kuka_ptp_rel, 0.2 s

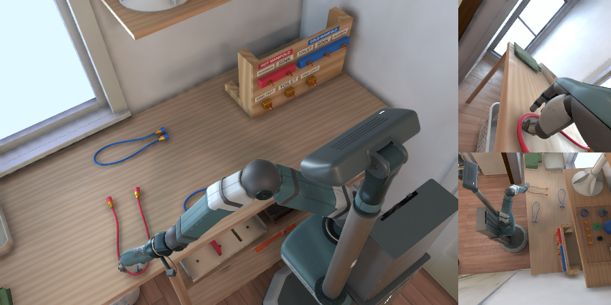R joints -61 44 98 -19 0, 378 610 21, 16 30 -94, 45 82 34, 10, tips 15 29 124, 16 65 125, 6 44 74. Torso joints 537. Base. Camera -252 579 1273, 53 -31 -79, -57 -82 -5

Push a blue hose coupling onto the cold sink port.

PTP_REL {A1 -0.63, A2 -2.09, A3 3.65, A4 -1.34, A5 -0.14}
GRIP(13.8)
